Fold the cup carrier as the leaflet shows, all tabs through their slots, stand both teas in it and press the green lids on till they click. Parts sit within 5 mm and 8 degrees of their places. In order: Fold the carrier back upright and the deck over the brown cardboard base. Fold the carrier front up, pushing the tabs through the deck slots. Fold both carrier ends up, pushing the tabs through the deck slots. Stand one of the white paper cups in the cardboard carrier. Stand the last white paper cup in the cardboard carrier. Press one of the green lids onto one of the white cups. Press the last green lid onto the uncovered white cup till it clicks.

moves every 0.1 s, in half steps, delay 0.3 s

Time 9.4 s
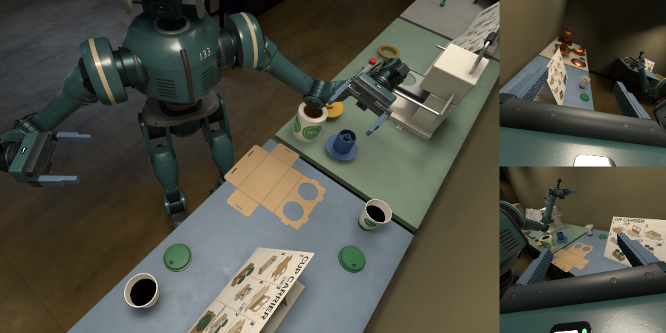C557 R414645347599507507508495400110e342688398 L569631375433507426426486566110e572684452

hold
Re494494503
Re487484509
Re479476512
R502502502500500500460e479476514 L500502500500500500460
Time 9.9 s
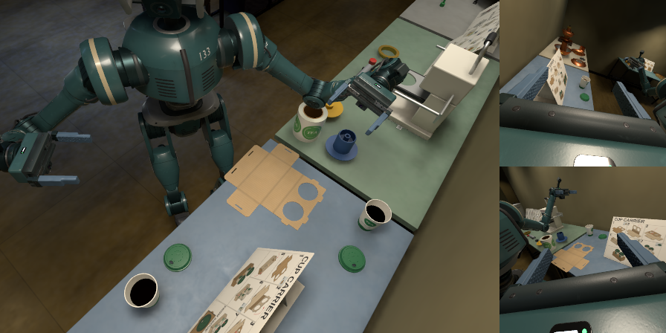C557 R414645347599507507508495400110e342688398 L569631375433507426426486566110e572684452

R517514506500500502460e489488511 L498514498504502496460
R534530514500498504460e499500510 L495526494509504491460
R555548522501496508460 L495540492515506488460
R567560527501496510460 L495550491516508484460
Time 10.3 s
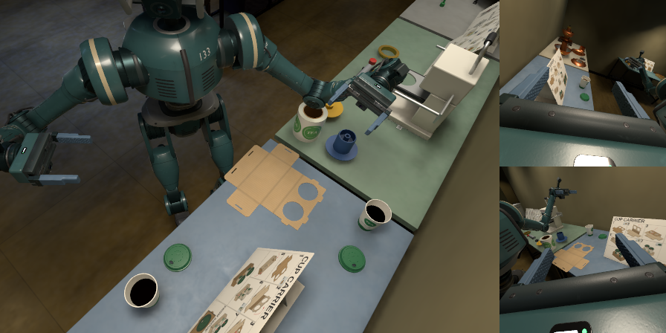C557 R414645347599508507508495400100e338684400 L569631375433507426426486566103e572684452

R576568530499496510460 L493560489520510480460
R580572531499496510460 L493566489522510477460
R582576533499496510460 L493568489522510477460
R582576535499496512460 L493568489522512477460
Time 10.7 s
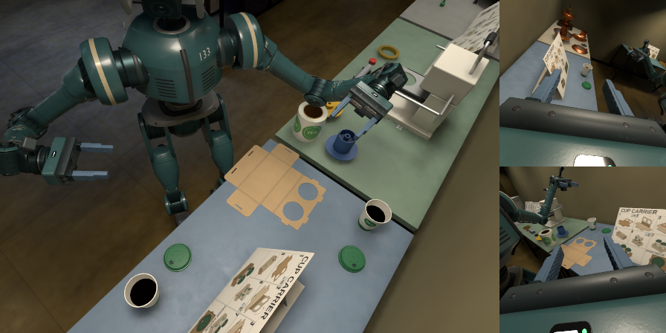C557 R426656352599513510511496401064e338685403 L568640374431522431428486568067e573683453

R580572535499496512460 L493566489522512477460
R582572535499496512467 L493568491522510477465e511480505
R582572535499496512500 L495570494522510477500e511480505
R581572537500498514500 L498570496519512476500e506486497
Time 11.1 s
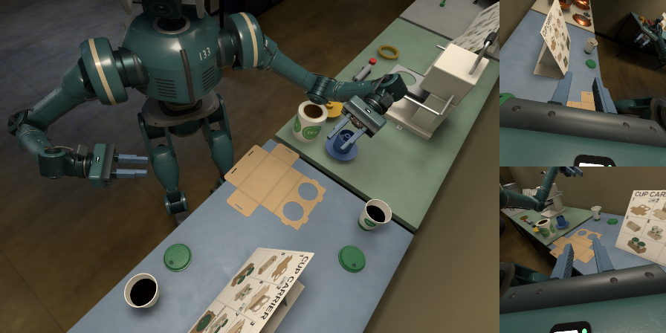C557 R444671360597520513514496401028e338685401 L567654371431543442432486572031e575680452

R581570539500498514500 L498572498519512476500e508482499
R581568541498498514500e558552457 L500572500519512476500e508482503
R583566545498498516500e575570470 L504574504519510476500
R584566547498498518500e587578482 L505574506519512476500e504492496
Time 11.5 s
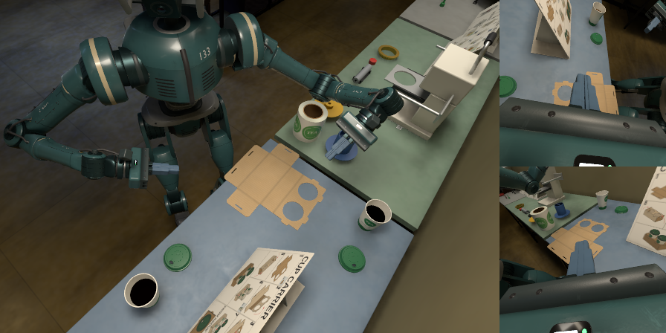C557 R461686368594529516518497402000e341683391 L566669370436563456436486575000e576676452

R584564547498500518500 L503574508517512476500e504490500
R584564549498500518500 L505578511517512476500e502494500
R582560553498500518500 L508578515517512476500
R583558555498500518500 L510580517517514476500
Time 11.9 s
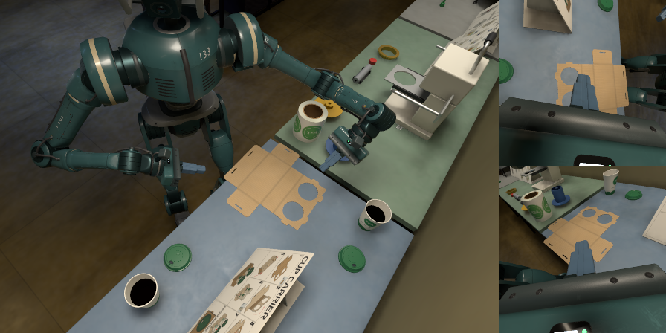C557 R478700378590539517520497402000e355696385 L566685370445579472440486579000e578674452

R581554555498500518500 L510580519515514474500
R581554555498500520500 L512582521515514474500
R581554557496502521500 L513582523515514474500
R579552558496502521500 L515580523515512474500
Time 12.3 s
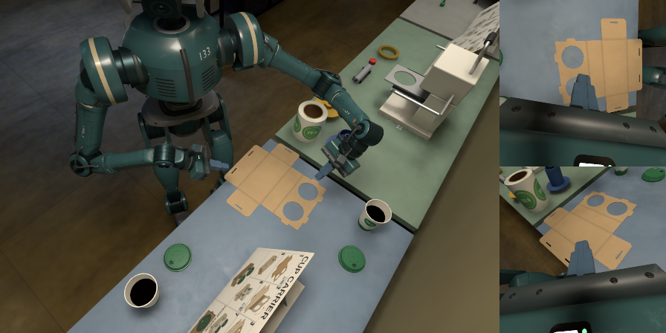C557 R496712390585550517520498402000e377710388 L568702373458590487445486582000e578674452

R577548556498500518500 L513576523513512476500
R574546554498500518500 L512572521511512477500
R566542549498500516500 L512562517510510479500
R557536542498502514500e569492502 L510552515510508483500
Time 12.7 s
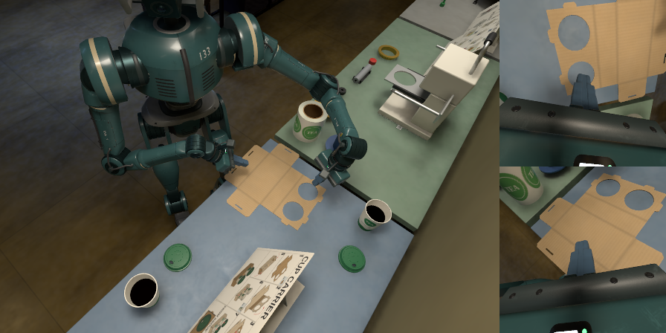C557 R513723402577562515519499402000e399717394 L571719378475597501450486586000e577676452

R542528530499502510500e551490492 L507538511507506487500
R530520521499500508500 L505530508505506489500
R515510512 L502516504
hold
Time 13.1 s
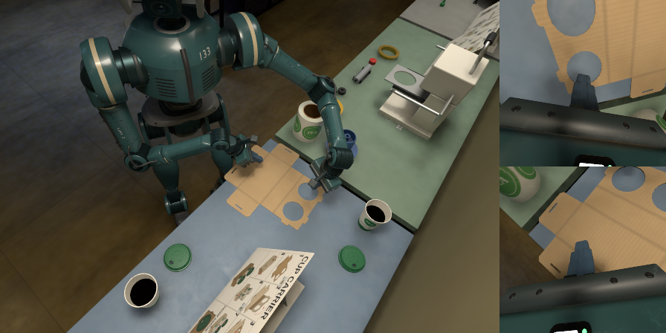C557 R527731412569571513519499402000e416717398 L573732382489599510454486588000e575678451

R500500500
hold
L500502500
L502516498
L501532494
L499542492
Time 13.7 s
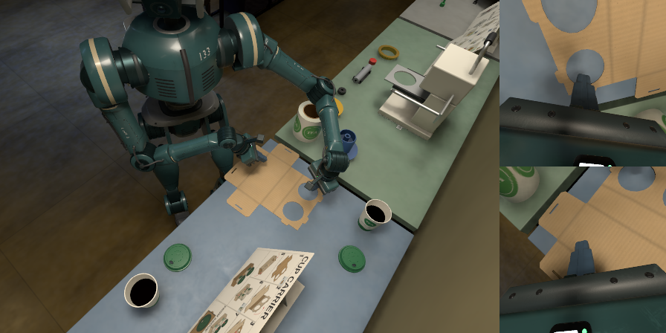C557 R529733414567573513519500402000e421716398 L574735382493599512456486589000e575679451

L499540494
L500534496
L502524496
L503512488
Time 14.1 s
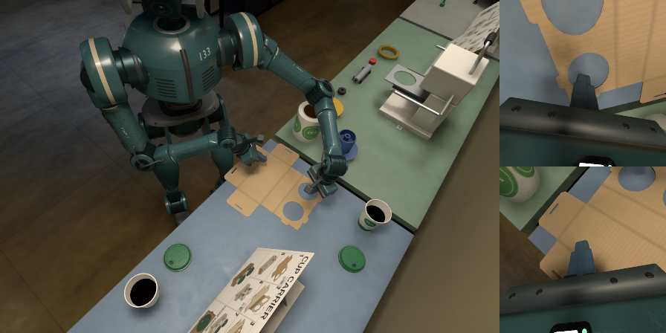C557 R529733414567573513519500402000e421716398 L574740381493599512456486589000e573681450

L505508475
L506508463498502498500
L504508459498502498500
L500508460
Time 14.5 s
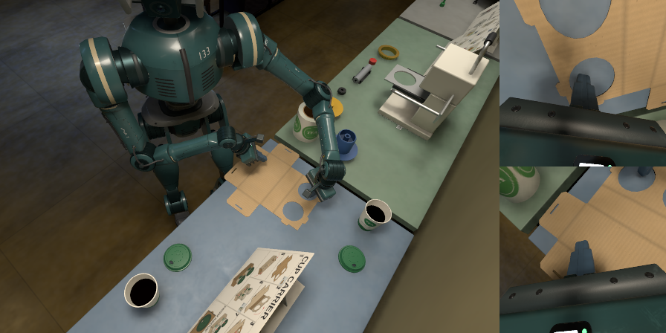C557 R529733414568573513519500402000e421716398 L574745381493599513456485588000e572683448

L498508460
L498508460498500498500
L495508458
L496508460
